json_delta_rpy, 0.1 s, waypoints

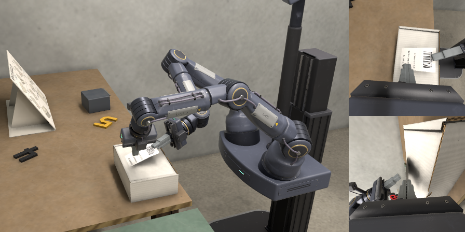R 549 53 118, 92 31 -25, -26 1 -96, 0. L 636 92 136, -1 -47 -88, -100 4 0, 0. Base. Camera 975 1242 844, -35 -83 -43, -93 38 2

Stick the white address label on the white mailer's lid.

{"right": {"position": {"x": -3.3, "y": 0.3, "z": -6.7}, "rotation": {"roll": 0.0, "pitch": 0.0, "yaw": 0.1}}, "left": {"position": {"x": -0.6, "y": -11.9, "z": -7.7}}, "base": {"forward": -0.1, "left": 0.1, "turn_left": 0.0}}
